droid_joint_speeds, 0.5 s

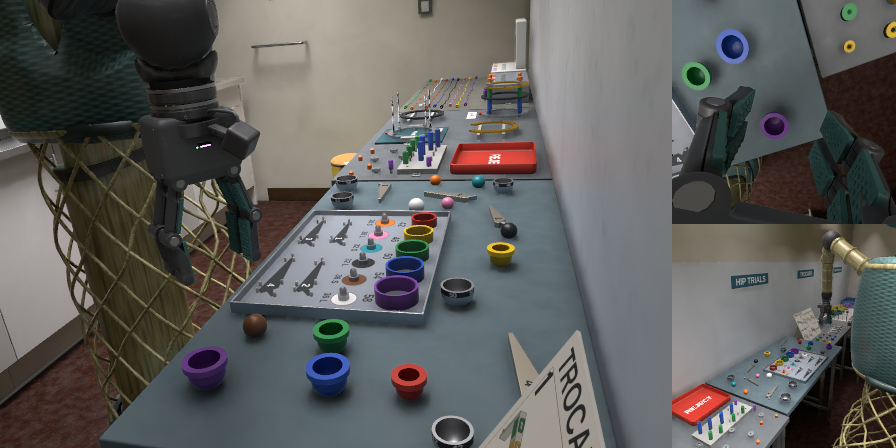R joints 126 16 -40 99 41 -37 -38, 601 -673 211, -1 1 -100, -55 -83 0, 63. Torso joints 820. Base. Camera 920 -1125 431, -34 87 -35, 94 33 -9

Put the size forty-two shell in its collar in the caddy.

[-0.45, -0.11, 0.00, -0.58, 0.20, -0.31, 0.91, 0.44, -0.002, 0.000, 0.000, 0.000]
